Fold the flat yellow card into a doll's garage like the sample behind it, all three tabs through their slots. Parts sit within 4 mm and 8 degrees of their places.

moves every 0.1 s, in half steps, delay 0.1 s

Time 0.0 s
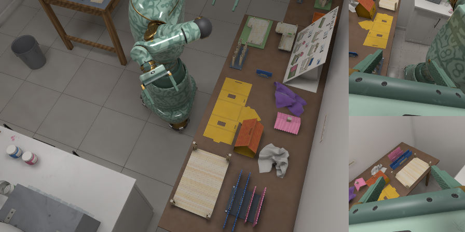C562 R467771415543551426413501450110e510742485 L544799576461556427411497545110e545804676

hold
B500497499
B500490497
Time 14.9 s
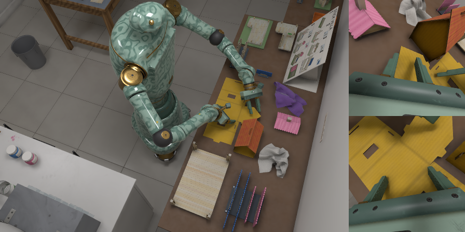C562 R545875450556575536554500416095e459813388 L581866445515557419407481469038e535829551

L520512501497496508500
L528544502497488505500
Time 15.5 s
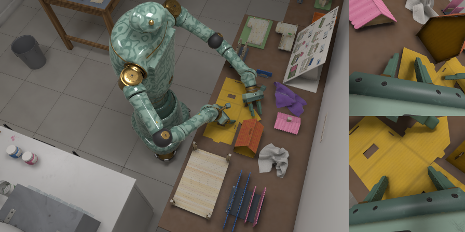C562 R545875450556575536554500416095e459813388 L585875445518556419410476463038e532831546

hold
L492500497
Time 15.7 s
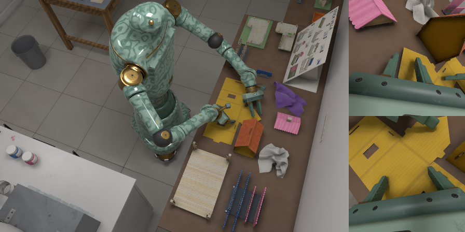C562 R545875450556575536554500416095e459813388 L585875445519556419410476463038e532831546

L482496494
L483484496504506502500
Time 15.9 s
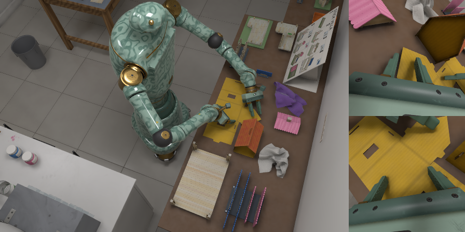C562 R545875450556575536554500416095e459813388 L583874444519556419410476463038e532832547

L486468499508510503500
L482456500514516504500
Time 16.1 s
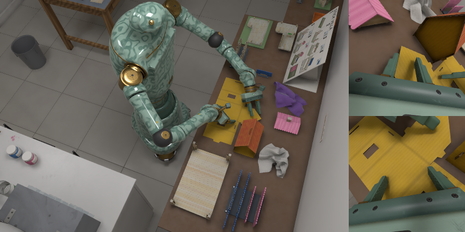C562 R545875450556575536554500416095e459813388 L583871445516558420410476465038e534829548

L476454500518522503500
L472456501520528501500
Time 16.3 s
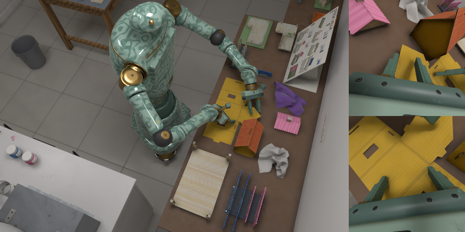C562 R545875450556575536554500416095e459813388 L581866445510563423407478469039e537825548

L469464503520532499500
L463472506520534493500
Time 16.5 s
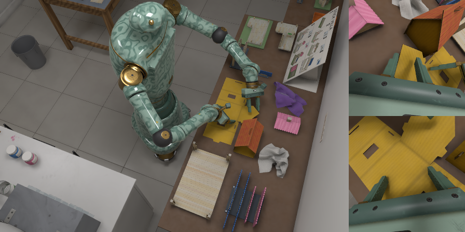C562 R545875450556575536554500416095e459813388 L579863445505567426405480476038e538822548

L461480507519534491497
L460486509519536491500
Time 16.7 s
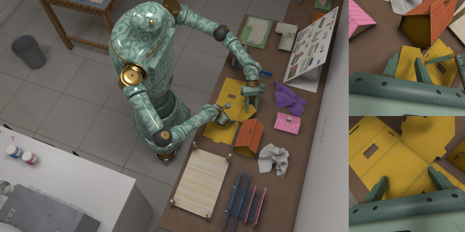C562 R545875450556575536554500416095e459813388 L575860446499572431402485486038e540818547

L464490510516536491496
L465490509513534491500
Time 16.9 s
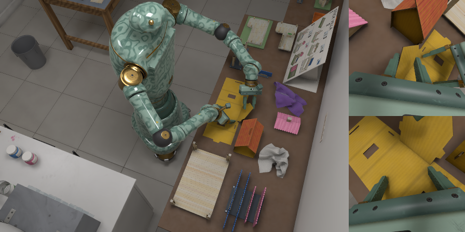C562 R545875450556575536554500416095e459813388 L570859447492578438401489500032e542813546

L469492511513532491496
R498512501 L469492511512534490500
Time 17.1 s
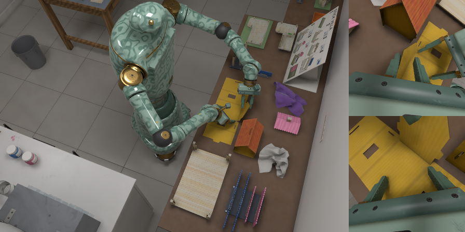C562 R545875450556575536554500416095e459813388 L567858448488581442401493511028e543811545

L470492508512536490492
L477492504511534488500
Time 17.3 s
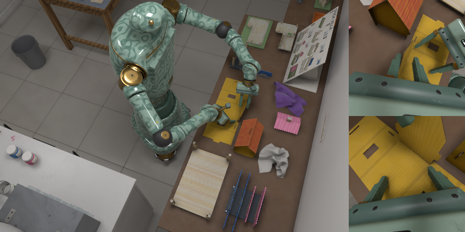C562 R545875450556575536554500416095e459814388 L563857449484584448403496524020e543808544

L489494502509532489500
L497496500505520493500
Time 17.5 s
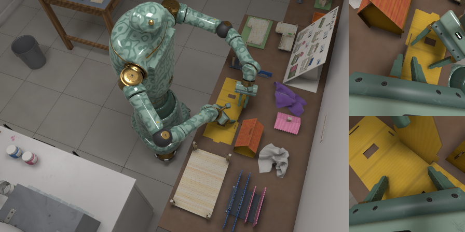C562 R545875450556575536554500416095e459814388 L562857449482586451405499532020e543807543

L500498500
hold
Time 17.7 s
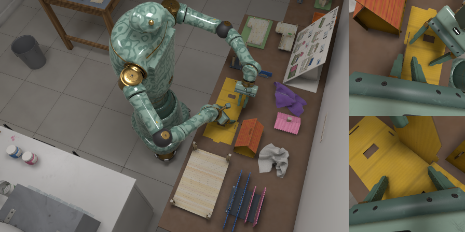C562 R545875450556575536554500416095e459814388 L562856449481587454407500538020e543805541

L500500500500500500480
hold
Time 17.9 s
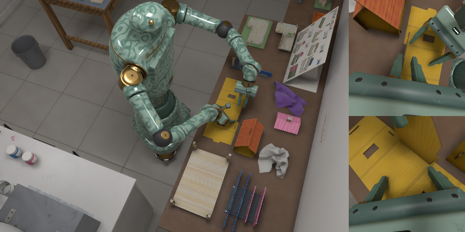C562 R545875450556575536554500416095e459813388 L562856449481587454407500538018e543805541

hold
hold
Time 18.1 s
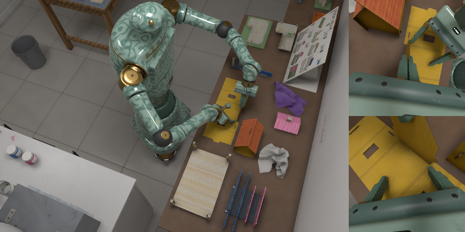C562 R545875450556575536554500416095e459813388 L562856449481587454407501538001e543805541

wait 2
R498496501
R499480496498498501482e502480493
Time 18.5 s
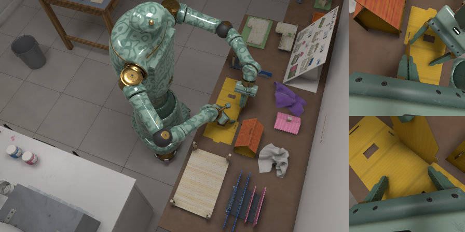C562 R545875450556575536554500416095e459813388 L562856449482587454407501538001e543805541

R493462464503494497500e478464474
R482454428506492492481e448454458
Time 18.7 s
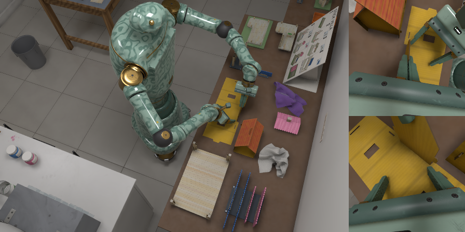C562 R545874449555575536555500416078e459812387 L562856449481587454407500538001e543805541

R474452409509490489500e432456456
R474452406509488489481e430464462
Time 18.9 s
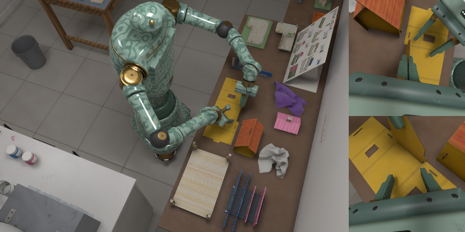C562 R544869442556573539557500418059e454807383 L562856449481587454407500538001e543805541

R475452408508488491500
R477450409508488491481 L500500503498500501500
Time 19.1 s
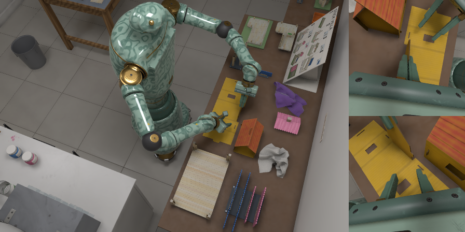C562 R541865432557570543560501420040e447803379 L562856449481587454407500538001e543805541

R475452410511488491500 L505494512485500507500
R475452413511488491479 L510488523471500512500
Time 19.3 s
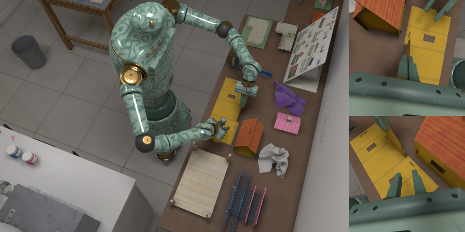C562 R538858420558566549564501423021e437801376 L562856450480586453408500538001e543806543

R481450424509486489500 L513486534462500514500
R486448438511486488500 L512488535462500514500
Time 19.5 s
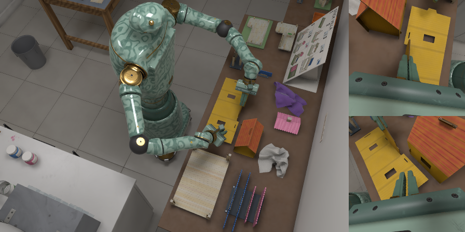C562 R535853411558562553567501426000e432801375 L563854452476578443407500538001e544811551

R493466464508490491500 L512490532462500514500
L512492532461500516500
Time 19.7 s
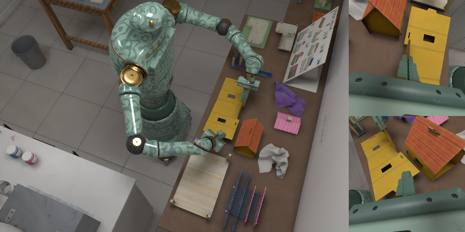C562 R534849406557559557570501429000e432801375 L564853455473571435407500538001e543813554

L513496534461500516500
L515498535461500516500
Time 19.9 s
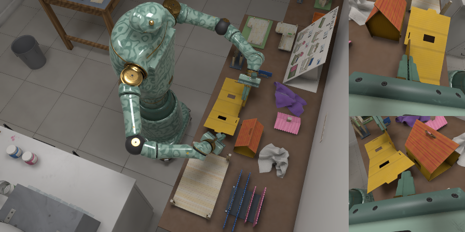C562 R534848404557557559571501430000e431801375 L566853458470560426407500538001e542818559

L515500535462500514500
R502498506 L513502534465500515500
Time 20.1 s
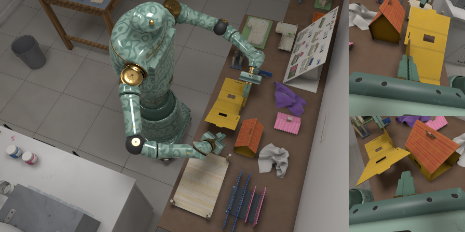C562 R534848405557557559571501430000e431801375 L568852463466544417407500538001e539824564

R517492541503496497500 L507502520477500510500
R534484579505494493500
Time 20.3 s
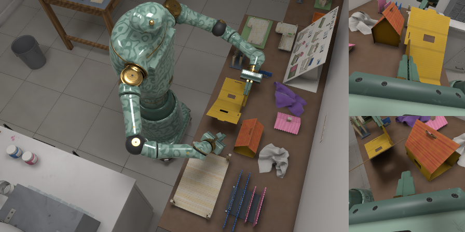C562 R534848405557557559571501430000e431801375 L569852465465535413407500538001e538826565

R543476598505494493500
R539470591
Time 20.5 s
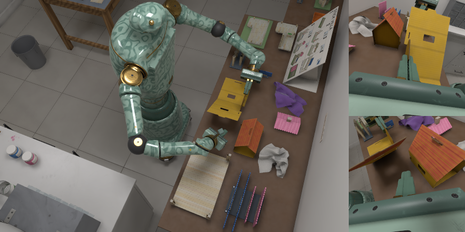C562 R539846415557554562573500432000e437803376 L569853466464531412407500538001e537827565

R523478557 L498500501
R508490522
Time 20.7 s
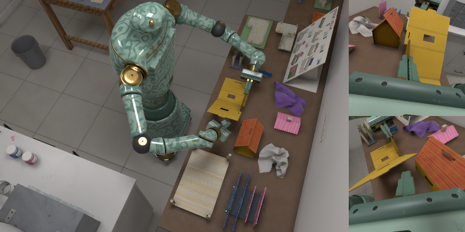C562 R542842424557553563574500433000e441802377 L569853466464531412407500538001e537827565

hold
hold
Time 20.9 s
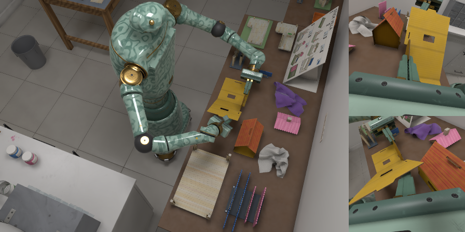C562 R543842425557553562574500433000e441802377 L569853466464531412407500538001e537827565

hold
hold
hold
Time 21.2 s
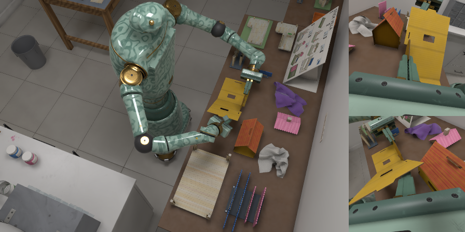C562 R543842425557553563574500433000e441802377 L569853466464531412407500538001e537827565

R500502500
hold
R500500500
